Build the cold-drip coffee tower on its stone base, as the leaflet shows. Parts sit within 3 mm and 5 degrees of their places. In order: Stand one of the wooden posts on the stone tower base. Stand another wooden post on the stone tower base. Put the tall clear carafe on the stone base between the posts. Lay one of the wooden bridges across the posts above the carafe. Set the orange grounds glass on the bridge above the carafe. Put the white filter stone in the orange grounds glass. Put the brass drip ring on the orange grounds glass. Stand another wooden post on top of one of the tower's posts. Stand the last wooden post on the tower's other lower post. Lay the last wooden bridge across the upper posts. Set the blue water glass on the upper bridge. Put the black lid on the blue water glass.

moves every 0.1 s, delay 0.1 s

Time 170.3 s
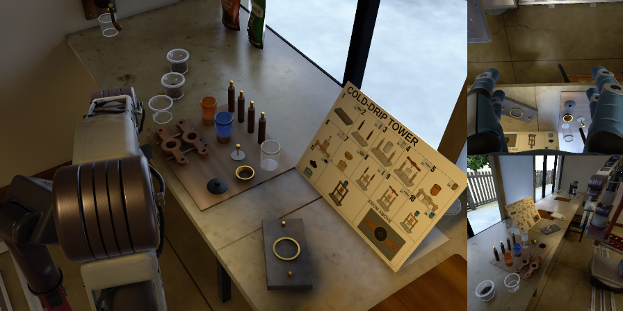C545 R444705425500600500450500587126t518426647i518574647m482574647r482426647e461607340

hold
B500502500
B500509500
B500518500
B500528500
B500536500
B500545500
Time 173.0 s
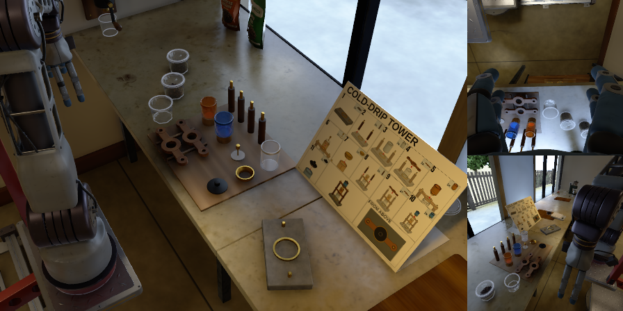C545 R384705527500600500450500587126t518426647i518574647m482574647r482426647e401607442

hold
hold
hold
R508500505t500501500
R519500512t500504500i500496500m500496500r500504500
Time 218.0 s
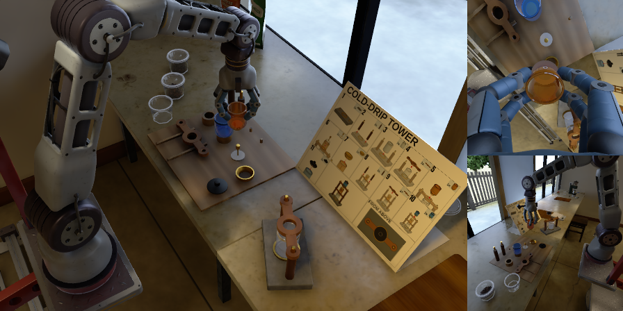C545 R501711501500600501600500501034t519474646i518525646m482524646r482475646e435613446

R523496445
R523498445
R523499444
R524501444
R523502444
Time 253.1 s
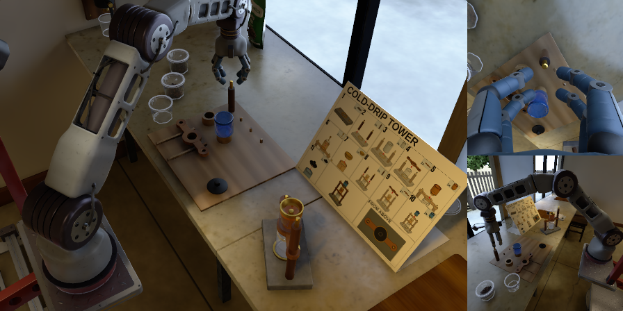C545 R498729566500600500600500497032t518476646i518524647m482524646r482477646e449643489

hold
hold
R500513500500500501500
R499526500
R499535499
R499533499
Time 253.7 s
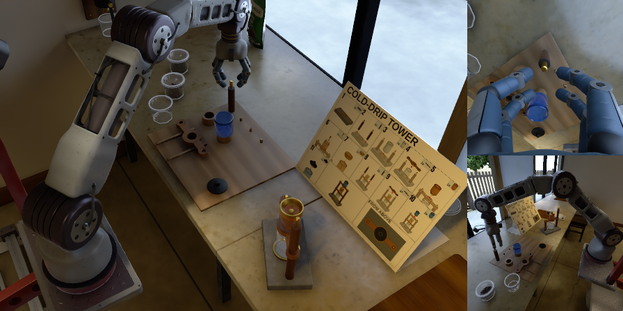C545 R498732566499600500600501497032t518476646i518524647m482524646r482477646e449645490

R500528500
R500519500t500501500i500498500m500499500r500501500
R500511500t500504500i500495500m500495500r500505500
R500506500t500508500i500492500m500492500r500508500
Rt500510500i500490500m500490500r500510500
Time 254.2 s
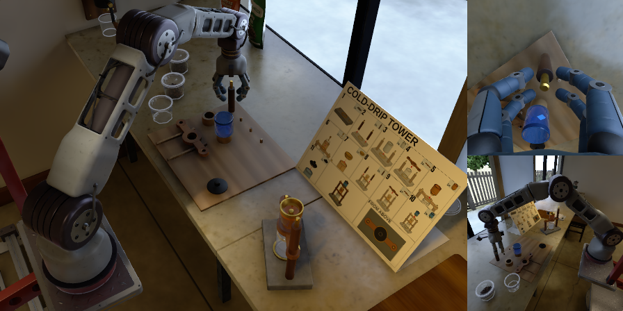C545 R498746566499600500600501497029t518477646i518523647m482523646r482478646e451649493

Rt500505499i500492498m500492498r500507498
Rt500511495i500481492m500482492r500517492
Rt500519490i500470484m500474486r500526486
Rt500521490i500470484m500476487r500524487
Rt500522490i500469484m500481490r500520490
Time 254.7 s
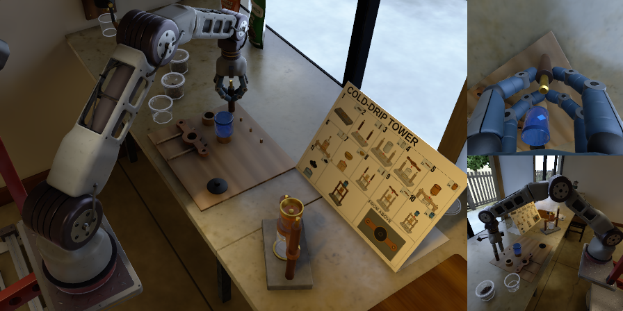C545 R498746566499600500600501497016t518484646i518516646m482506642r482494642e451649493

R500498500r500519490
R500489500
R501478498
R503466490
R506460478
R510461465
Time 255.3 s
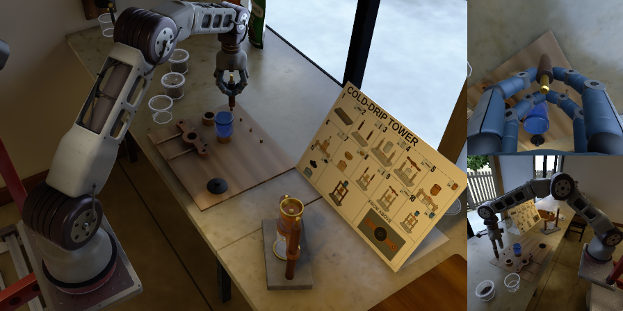C545 R498739565499600500600501497015t518484646i518516646m482505642r482495642e450645490

R513468455
R515474449
R515477447
R516481446
R516482446
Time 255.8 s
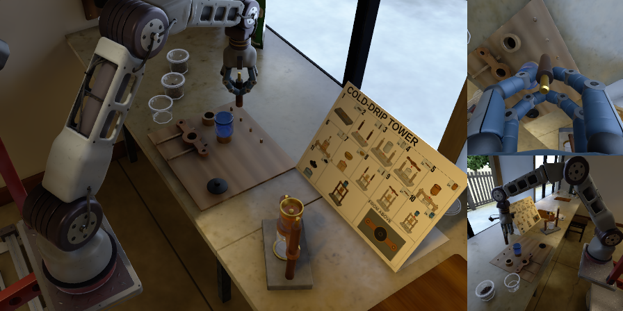C545 R504723542499600501600501497015t518484646i518516646m482505642r482495642e448630473

R515483445
R515484445
R516485445
R516486445
R516487445
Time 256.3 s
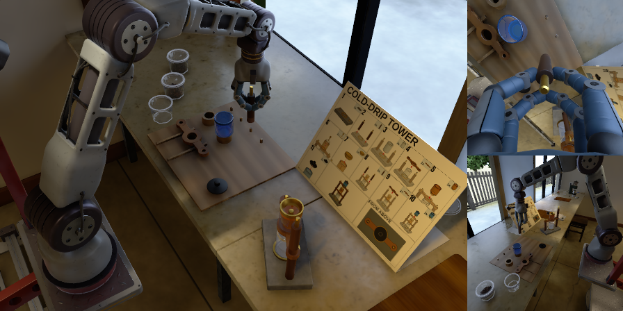C545 R511714514499600501600501497015t518484646i518516646m482505642r482495642e445620456

R516488444499500501500
R516489444
R516490444
R516491444
R516492444
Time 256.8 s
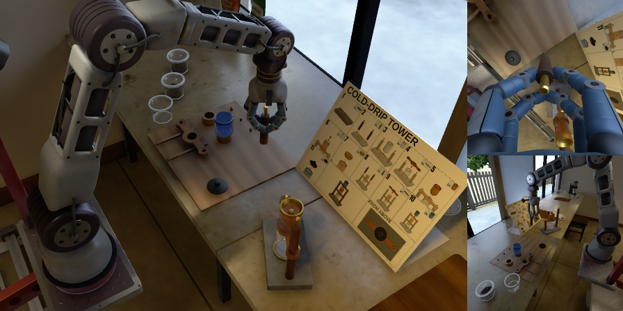C545 R519708485499600501600502497015t518485646i518516646m482505642r482495642e443614442

R516493443
R516495443
R516498444
R515502448
R512507460
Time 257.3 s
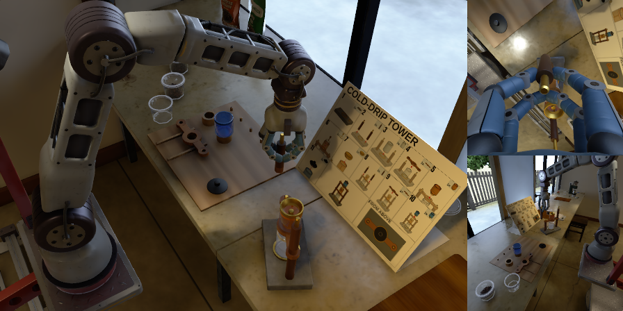C545 R526705456498600501600502497015t518485646i518516646m482505642r482495642e442612431

R508510473
R503508487
hold
hold
hold
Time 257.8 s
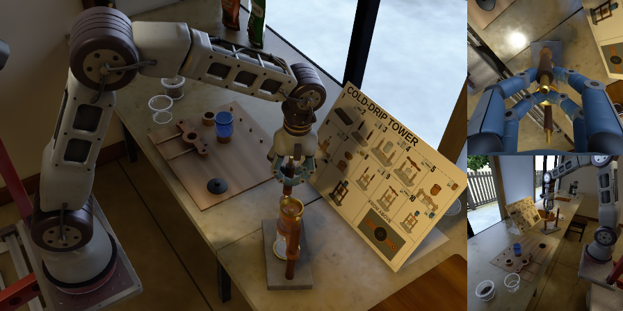C545 R529709443498600500600502497015t518485646i518516646m482505642r482495642e444613428

hold
R500505500
R500509500
R500513500
R500513500
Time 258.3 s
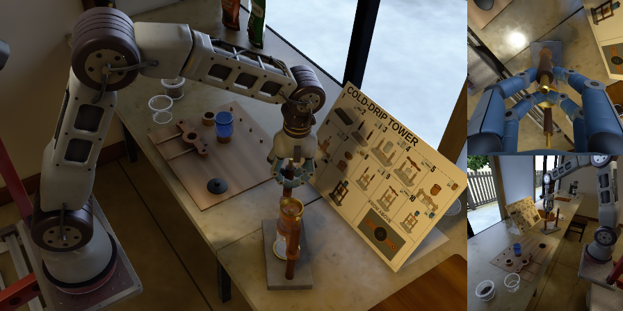C545 R529711443499600500600501497015t518485646i518516646m482505642r482495642e445613428

R500513500
R500510500
R500506500
hold
hold
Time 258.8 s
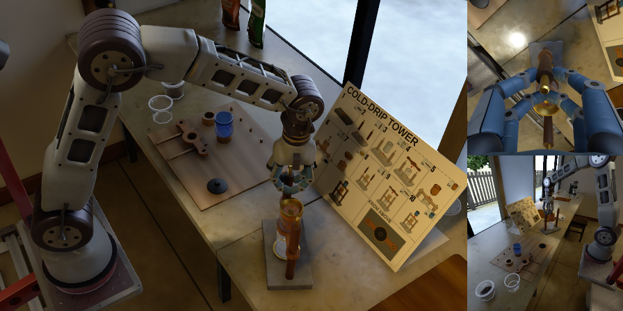C545 R529716443499600500600501497016t518484646i518516646m482506642r482495642e447614428

hold
R500500500t500511495i500483493m500490495r500510495
Rt500500499i500499500m500499500r500501500
R500501500t500499500i500501500m500501500r500499500
hold
Rt500500499i500501500
R500500500t500499500m500501500r500499500
Rt500495500i500504500m500505500r500495500
Rt500493501i500507500m500512502r500488502
Ri500506500m500513503r500487503
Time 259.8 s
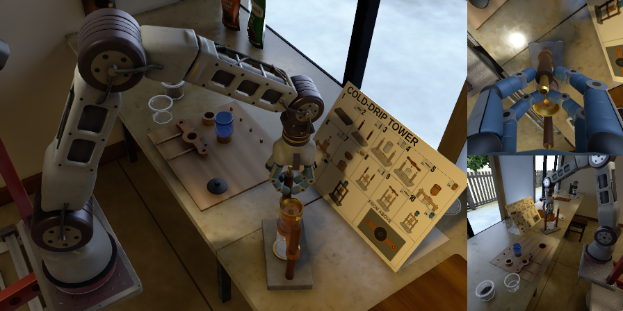C545 R529716443499600500600501497024t518480646i518520646m482510643r482491643e447614428

Rt500498500i500503500m500511503r500488503
R500495500m500507502r500493502
R500486500t500501500r500496501
R498474502500499500500t500497501i500503500m500506501r500494501
R495461507t500493501i500507501m500509501r500491501
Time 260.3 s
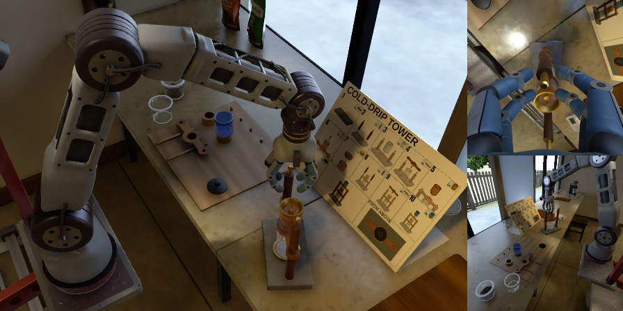C545 R529713443499600500600501497032t518476646i518524646m482523646r482477646e446614428

R489458517500497500500t500490500i500510500m500511500r500489500
R479466530500495500500t500489500i500512500m500512500r500488500
R471480540500493500500t500492500
R468490545500492500500i500505500
R468499546500492500500
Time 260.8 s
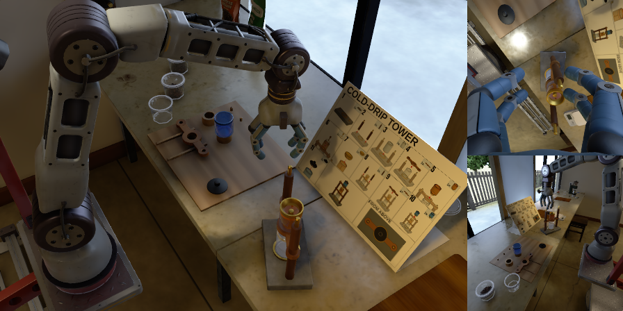C545 R520697457499600500600501505058t518463647i518537647m482537647r482463646e436610429

R467505547501492500500
R466509546501492500500
R467512545500492500500
R468515545500492500500
R468517545501492501500
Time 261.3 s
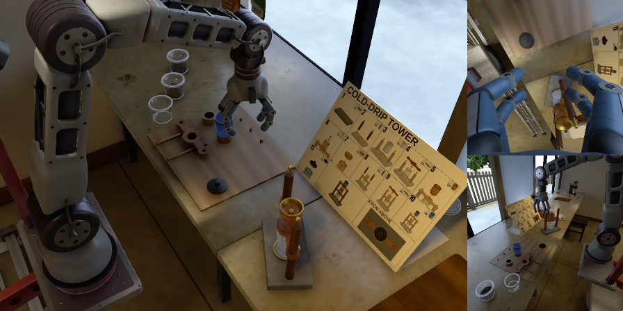C545 R504701481500600499598500519059t518462647i518538647m482538647r482462646e428609434

R469519544501493501500
R469521543501493500500
R470524542501493500500
R470525541501492500500
R471528540500493500500
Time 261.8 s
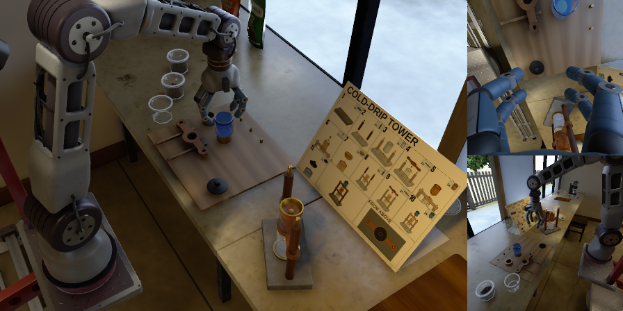C545 R488711503500600500595500532059t518462647i518538647m482538647r482462646e428610442

R471530539500493500500
R473534538501493501500
R474535536501494501500
R476538534501494500500
R477542532501494500500
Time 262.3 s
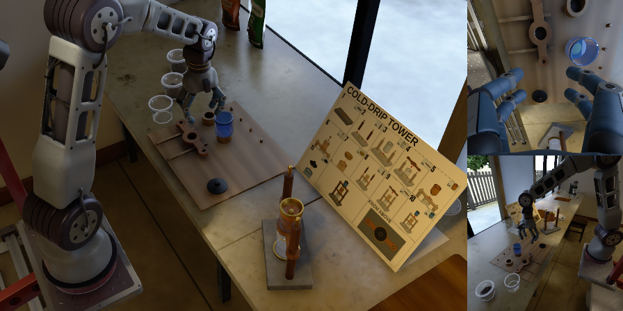C545 R475728523499600499590501543059t518462647i518538647m482538647r482462646e430615456

R480545527501495500500
R484548521501497500500
R489544515500498500500
R494536508500498500500
R498523504
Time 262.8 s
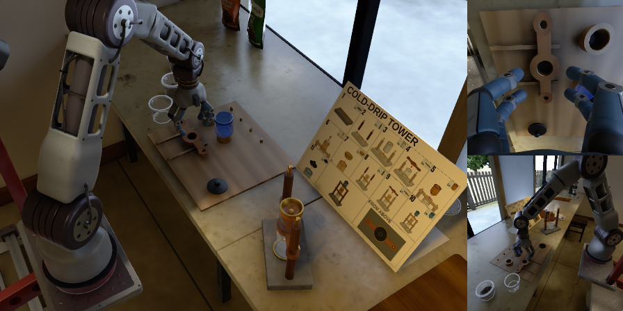C545 R467750535500600499587501549059t518462647i518538647m482538647r482462646e434624473

hold
R500502500
hold
R500500500
R500503500
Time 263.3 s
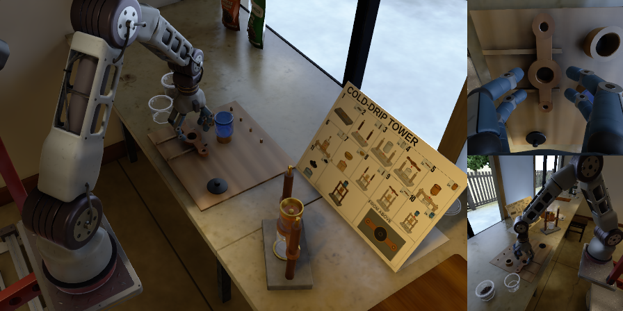C545 R467755535500600500587500550059t518462647i518538647m482538647r482462646e435626476

R500511500
R499517500501501501500
R500519500
R500515500500500500500t500503500i500497500m500497500r500503500
R500510500t500507500i500493500m500493500r500506500
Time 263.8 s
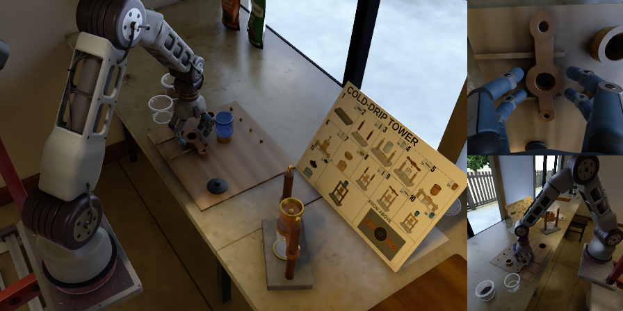C545 R467761535499600501587500549059t518462647i518538647m482538647r482462646e437629479

Rt500510500i500490500m500490500r500510500
R500501500t500503500i500496500m500496500r500504500
Rt500510498i500485497m500486497r500515497
Rt500518494i500474492m500474492r500525492
Rt500524492i500467488m500467488r500533488
hold
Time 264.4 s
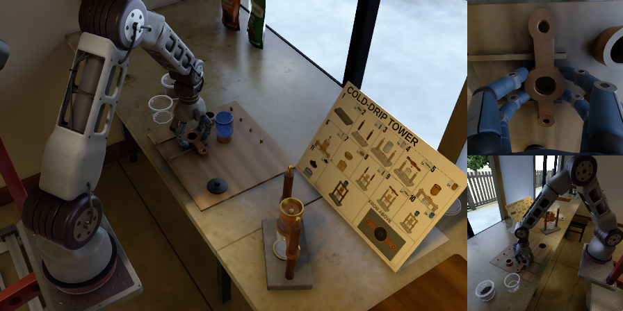C545 R467763535499600500587500550042t519471646i518529646m482529646r482471646e437630481

Rr500531489
R500495500t499521493r500530489
R500485499
R502472497
R505458494500501500500
R508450488500502500500
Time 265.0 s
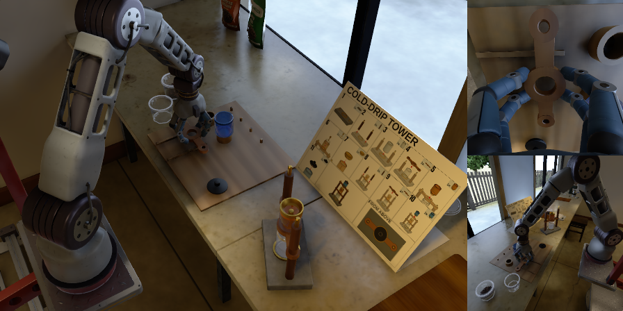C545 R467757535500600500587500550041t519471646i518529646m482529646r482471646e436627477

R512447481500503500500
R516451475500504500500
R520455469500505500500
R522459465499505500500
R524462462499505500500
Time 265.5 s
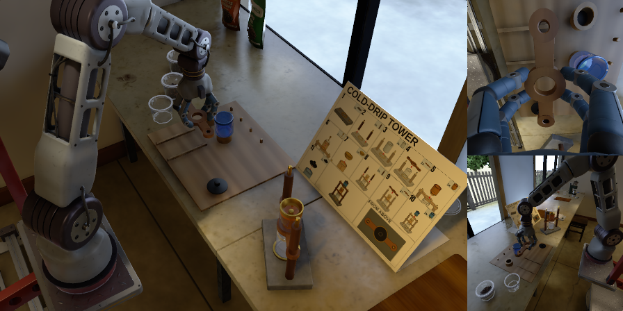C545 R473732524500600501590500544041t519471646i518529646m482529646r482471646e431616460

R525466460499506500500
R527469457500506500500
R528472456500506499500
R528474456499506499500
R528477455499507500500
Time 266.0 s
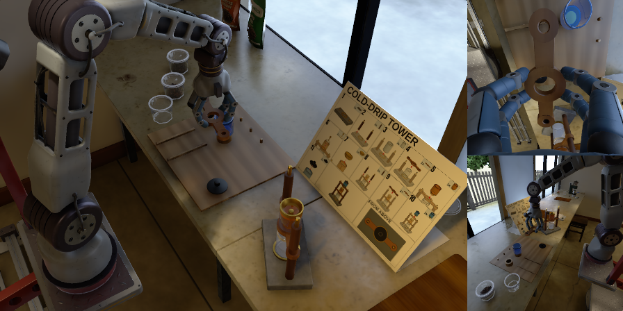C545 R486715503500600501594500535041t519471646i518529646m482529646r482471646e427610443

R529479454499507500500
R530480453500507500500
R530481453499506499500
R530483452499506499500
R530486452499507499500
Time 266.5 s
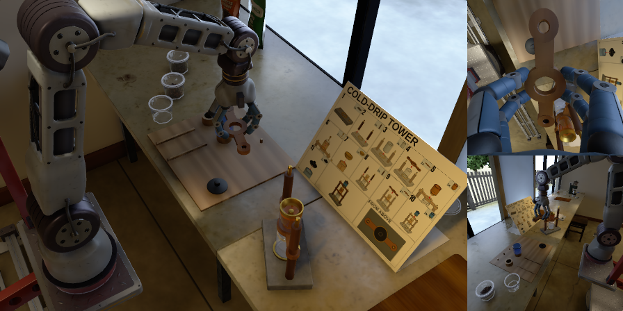C545 R500704479500600501597500524041t519471646i518529646m482529646r482471646e425608433

R531488451500507500500
R531489451499507500500
R531491451499507500500
R531493451499507499500
R531496451500507499500
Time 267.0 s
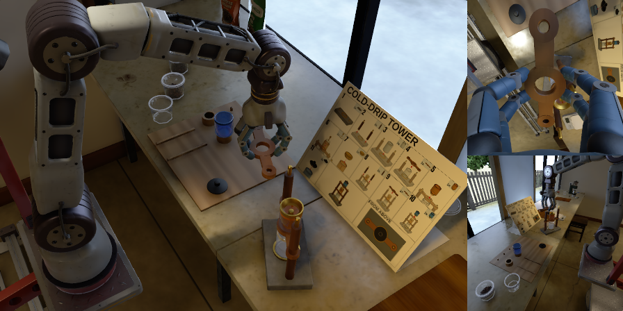C545 R515698454500600501599500512041t519471646i518529646m482529646r482471646e429608427

R530499452499507499500
R526505458499506500500
R519510469499504500500
R512510482500503500500
R505506493
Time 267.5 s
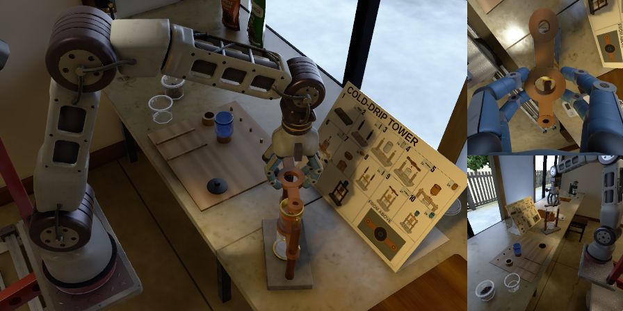C545 R528699431501600501600499501041t519471646i518529646m482529646r482471646e438610423

hold
R499500500
hold
hold
R500504501
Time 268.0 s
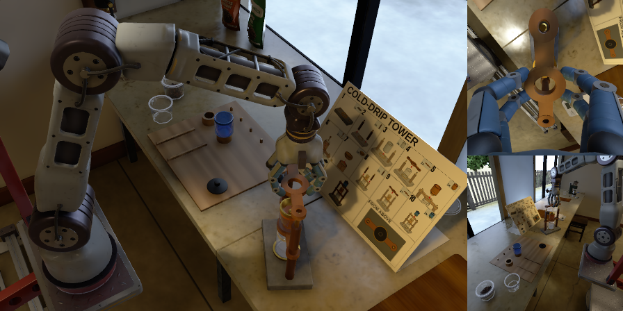C545 R529700429501600501600499500041t519471646i518529646m482529646r482471646e439611423

R500509501
R500515500
R500518500500499500500
R500519500
R500517500
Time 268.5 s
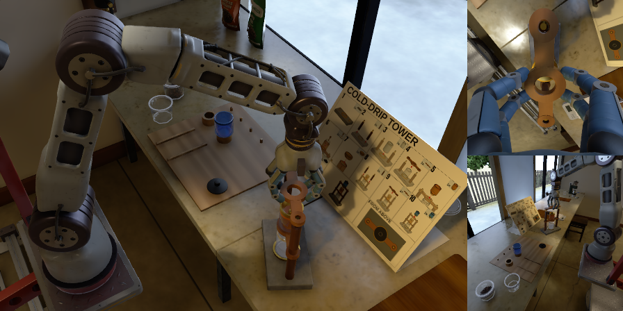C545 R529707430501600500600499501041t519471646i518529646m482529646r482471646e441611423

R500510500
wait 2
R500500500t499516495i501476492m501476492r501523493
R500501500t500505498i500491498m500492498r500508498
Rt500499500i500500501m500500501r500500501
Ri500501500m500501500r500499500
hold
Rt500499500i500500499m500500499r500500499
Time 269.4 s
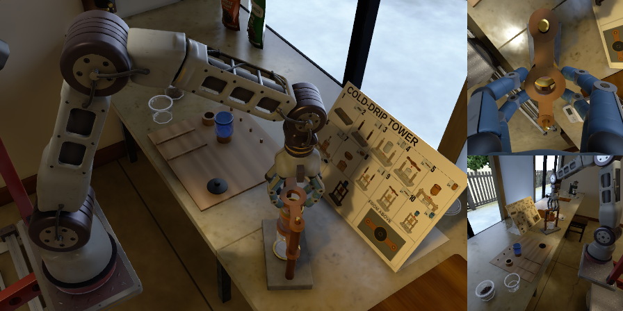C545 R529710430501600500600499501046t519469646i518531647m482531647r482469646e443612423

Rt500498500i500502500m500502500r500498500
Rt500493500i500507500m500507500r500493500
Rt499492500i500508500m500508500r500492500
Rt499495500i500506500m500506500r500494500
R500499500i500502500m500502500r500498500
R500492500
R500483501
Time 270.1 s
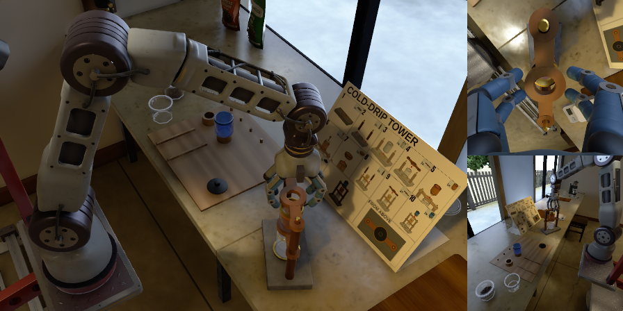C545 R529710430501600500600499501061t518462646i518539647m482538646r482461646e443612423

R497472509
R493465520
R487470534
R483483544
R480495551
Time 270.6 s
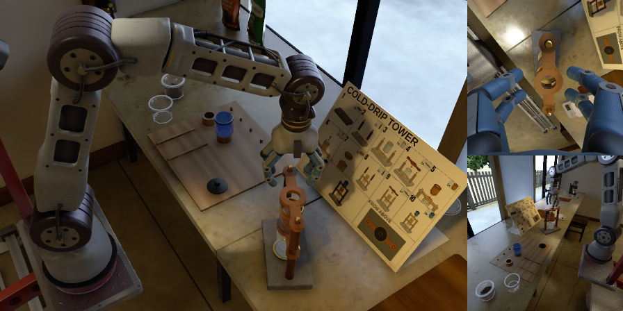C545 R527697437501600500600499501061t518462646i518538647m482538646r482462646e437610425

R480503552
R481508552
R481511551
R480513551
R481515551
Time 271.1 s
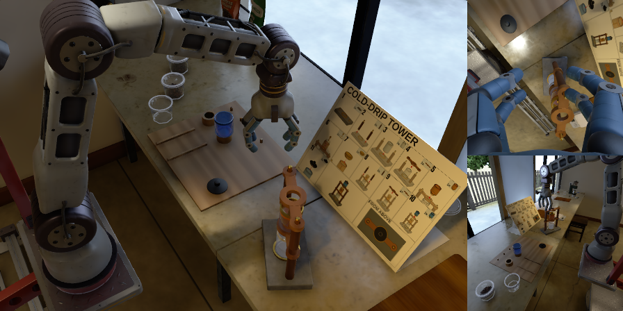C545 R517698463501600500600499501061t518462646i518538647m482538646r482462646e433609431

R481517550500501501500
R481519549
R481520549
R482521549
R482521548
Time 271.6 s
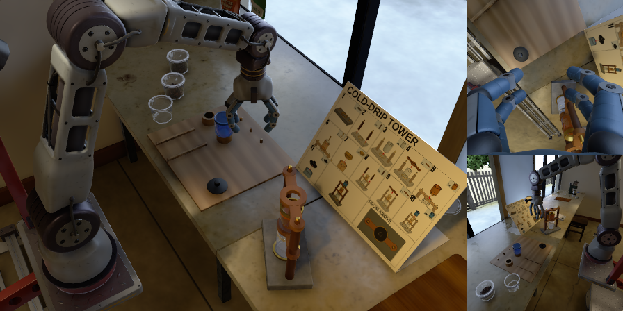C545 R508707489500600499600500500061t518462646i518538647m482538646r482462646e435612441

R482522547
R482524547
R482526547
R482526546
R483527545
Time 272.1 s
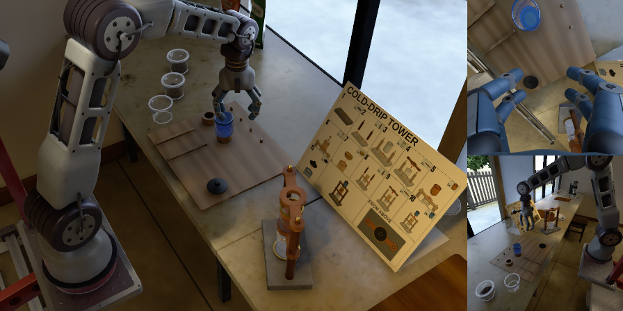C545 R500719514500600499600500500061t518462646i518538647m482538646r482462646e439617455

R484529543
R484531540
R488528530
R492523519
R497514509
